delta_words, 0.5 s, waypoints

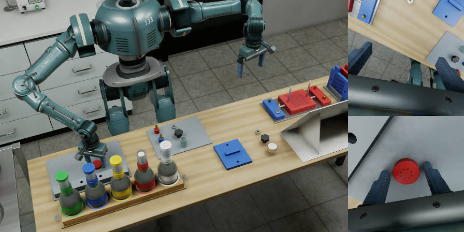R -381 1348 1126, 0 100 0, -97 0 25, 58. L 286 1050 1375, 0 100 -1, -81 -1 -59, 110. Base. Camera 2169, -2 69 72, 100 3 0

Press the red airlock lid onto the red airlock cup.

R right 0 tipaway 1 close 25 B500500500
